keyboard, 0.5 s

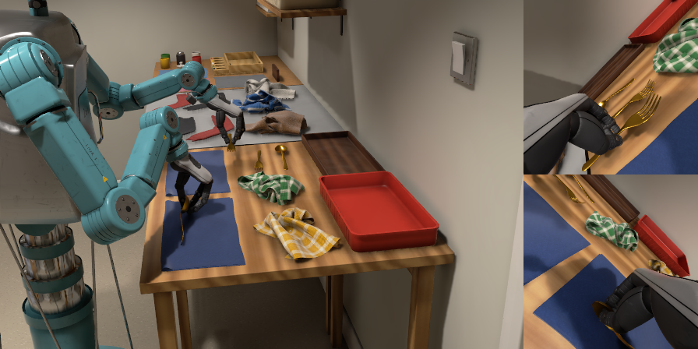R -192 580 1280, -26 97 -3, 96 26 12, 0, tips 15 35 123, 20 47 125, 3 47 126. L -111 541 1671, 0 100 0, -100 0 -8, 2, tips 16 -38 124, 22 -54 125, 5 -55 125. Base. Camera 603, -1 37 93, 100 3 0

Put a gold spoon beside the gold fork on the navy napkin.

R> a1 l4 thumb -2 -13 4 index 1 9 4 middle -1 6 2 L> x2
